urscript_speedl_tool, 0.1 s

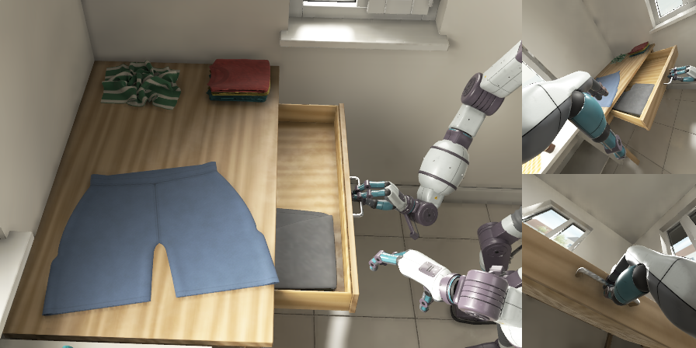R 327 1584 1349, -100 9 3, -9 -100 0, 0, tips 21 51 152, 29 65 155, 6 60 152. L 342 1276 821, -20 96 22, 70 29 -65, 119, tips 21 14 152, 30 -130 154, 6 -130 154. Base. Camera 1618, 1 74 67, 100 -1 0

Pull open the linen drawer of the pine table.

speedl(in_tool([0.003, -0.003, -0.031, 0.00, 0.00, 0.00]), a=5) # right
rq_move(255) # right
set_thumb([0.000, 0.000, 0.000]) # right
set_index([0.000, 0.000, 0.000]) # right
set_middle([0.000, 0.000, 0.000]) # right
speedl(in_tool([0.089, -0.086, 0.053, -0.17, -0.06, -0.52]), a=5) # left
rq_move(0) # left
set_thumb([0.000, 0.000, 0.000]) # left
set_index([0.000, 0.000, 0.000]) # left
set_middle([0.000, 0.000, 0.000]) # left
set_base([0.000, 0.000, 0.00])
